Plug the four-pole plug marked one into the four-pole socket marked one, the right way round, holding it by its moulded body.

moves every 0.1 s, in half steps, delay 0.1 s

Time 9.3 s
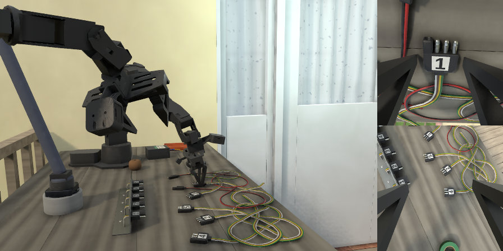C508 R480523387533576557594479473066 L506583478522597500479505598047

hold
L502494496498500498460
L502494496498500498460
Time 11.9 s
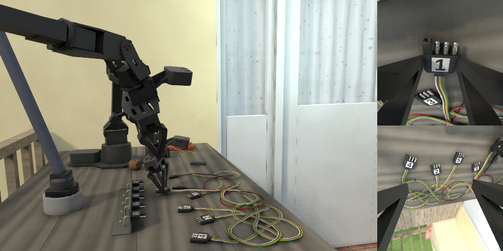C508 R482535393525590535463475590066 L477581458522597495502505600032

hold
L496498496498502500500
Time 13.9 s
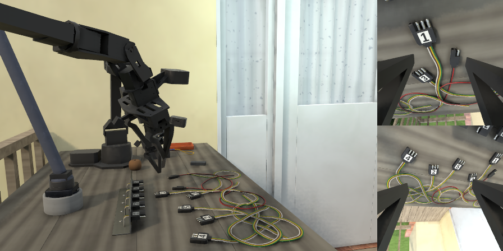C508 R482535395524592532445485582066 L476565466522597494505505600053

R515482585475426476500 L501444616
R514488599469414474500 L501446616
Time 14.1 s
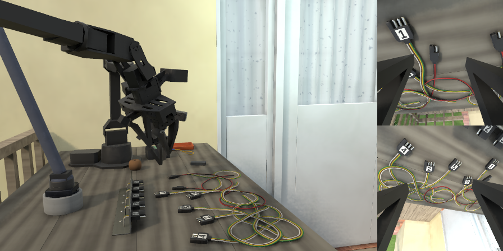C508 R483535398524592531437490577066 L476562473522597494504505600053

R512494605469410474500 L501446616496500496500
R510502605469410476500 L503446618
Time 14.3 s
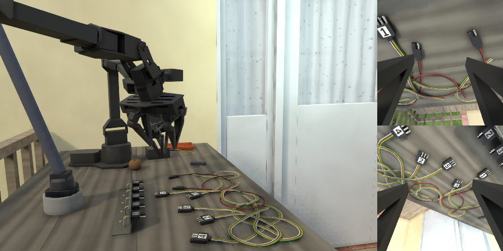C508 R484535405523593528420502560066 L476559482522597494504506600053

R510506603469408476500 L501448618
R508512605469408478500 L499450618
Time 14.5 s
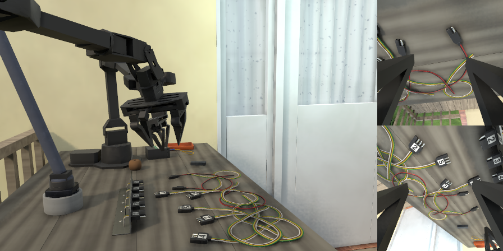C508 R485536413522594525407512536066 L476555491523597493505506600053

R504518602469410478500 L497452614
R499518590475424482500 L498460600
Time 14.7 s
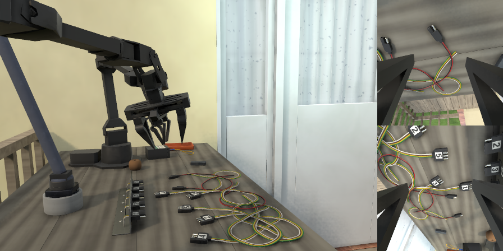C508 R486538421521595522402520508066 L476552501523597493505506600053

R496512572481440487500 L497468580
R497502546490464491500 L499478550
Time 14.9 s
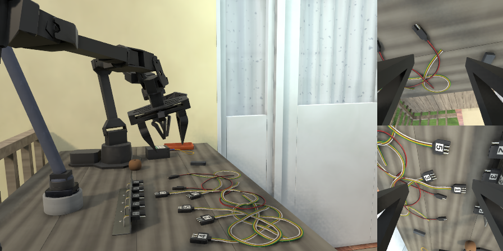C508 R485541430521596517406525478066 L476548511523597493505506600053

R500494526496482494500 L498486526498500496500
hold
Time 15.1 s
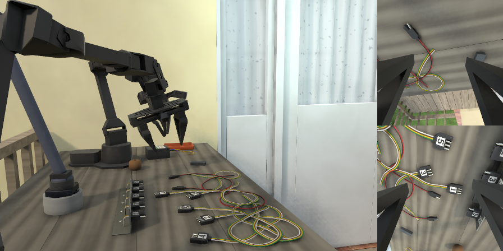C508 R485542433521597516408525468066 L476547515523597493505506600053

hold
hold
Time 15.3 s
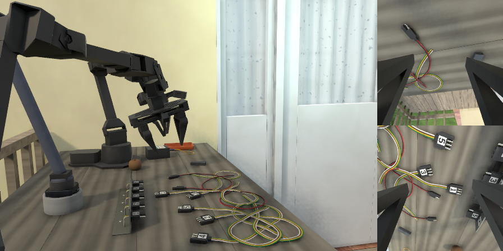C508 R485543434521596516409525466066 L476547516523597493505506600053

R499488514500490496500
R496502534492470494500
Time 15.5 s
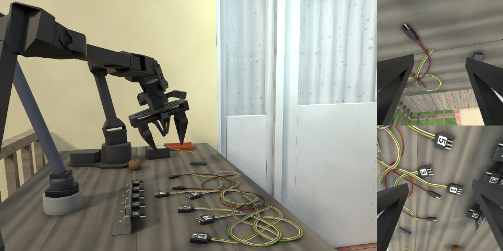C508 R485543434521596516409525466066 L476547516523597493505506600053

R486524563481440489500
R475548589469410484500
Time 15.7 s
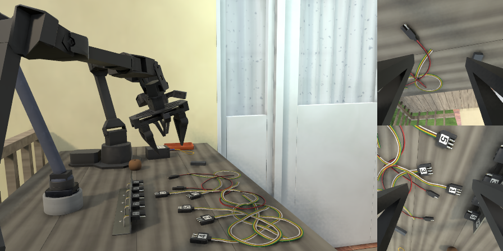C508 R486544436521597514413526458066 L476547516523597493505506600053

R462570606461388484500
R452584607459380484500
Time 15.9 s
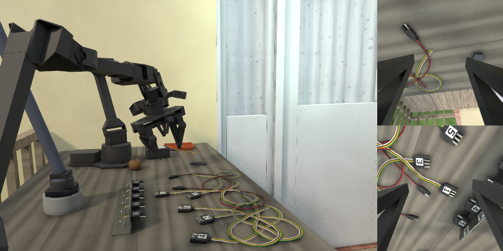C508 R484549443522597510429523434066 L476547516523597493505506600053

R448586597461386486500
R453572575467406490500
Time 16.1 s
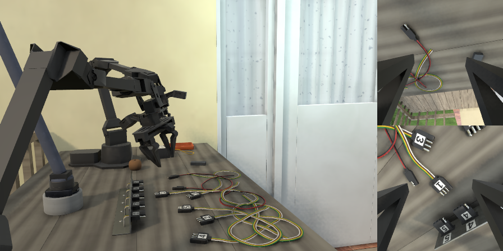C508 R481555449522597507450517415066 L476547516523597493505506600053

R467546552478436493500
R484518529490468495500
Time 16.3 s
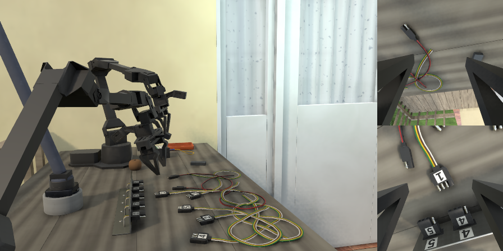C508 R477564456524597503479508403066 L476547516523597493505506600053

R497496516
hold
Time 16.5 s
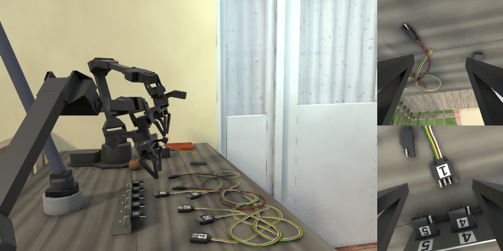C508 R474568459524597500493502400066 L476547516523597493505506600053

hold
R506478502504492496488
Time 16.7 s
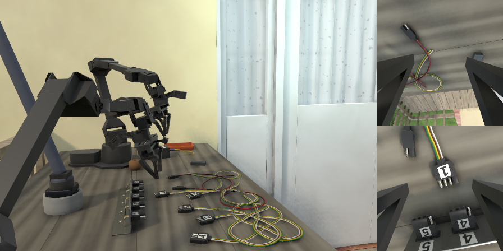C508 R474568459525597500493502400066 L476547516523597493505506600053

R510476499506486496500
R514488495504476496500
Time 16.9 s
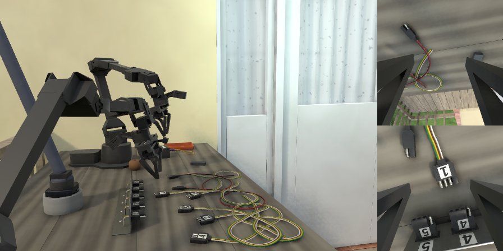C508 R474568459525597500493502400062 L476547516523597493505506600053

R516492495506470496500
R520494495506466494500
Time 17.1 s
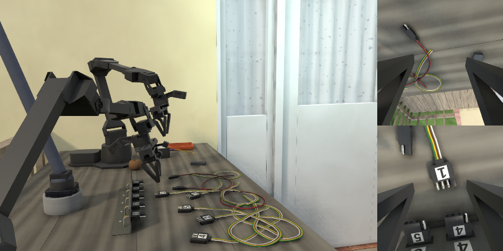C508 R475572458525597500502500400054 L476547516523597493505506600053

R518500495506468494500
R514518497502476496500
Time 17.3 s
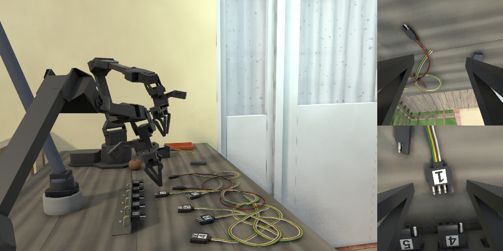C508 R476575457525597502512499401054 L476547516523597493505506600053

R512532501502486498500
R512524509
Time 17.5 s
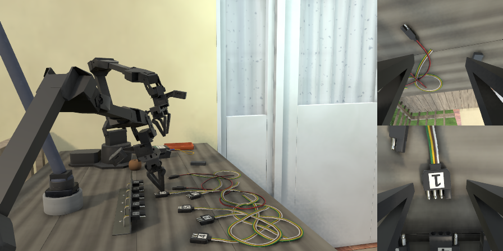C508 R476578456525597503518498402054 L476547516523597494505506600053

R511516515506500498500
R509506515
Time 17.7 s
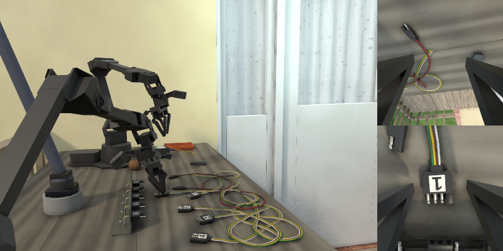C508 R477581456525597504520498402054 L476547516523597494505506600053

hold
hold
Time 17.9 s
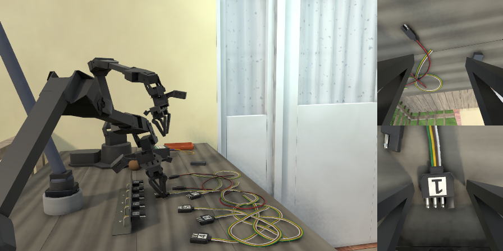C508 R477583457525597504520498402054 L476547516523597494505506600053

hold
hold
R507482510506500496460
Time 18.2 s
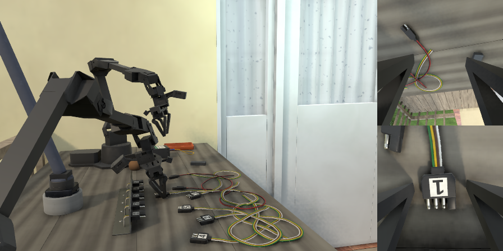C508 R477583457525597504520499402054 L476547516523597494505506600053

R507482510506500496460
R505482510506500498460
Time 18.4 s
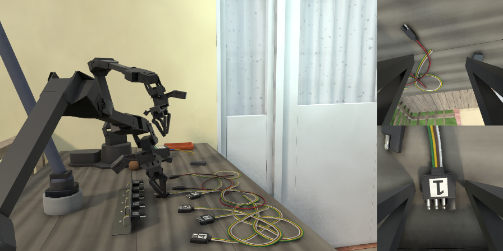C508 R477583457525597504520499402047 L476547516523597494505506600053

R504484508504500498460
R504484508504500498466
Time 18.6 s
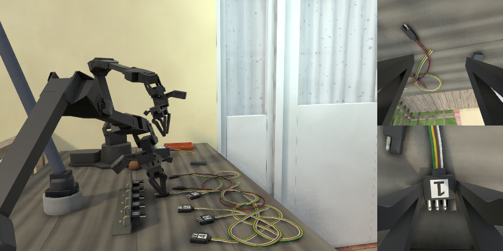C508 R477583457526597504520499402033 L476547516523597494505506600053

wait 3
R504452500506500498500
R505420490
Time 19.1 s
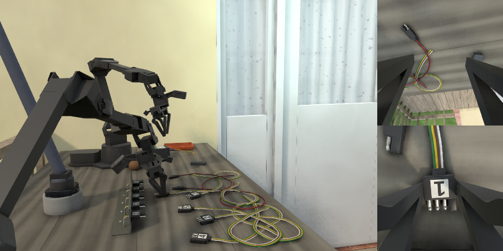C508 R477583457526597504520499402032 L476547516523597494505506600053

R505384478
R506350472
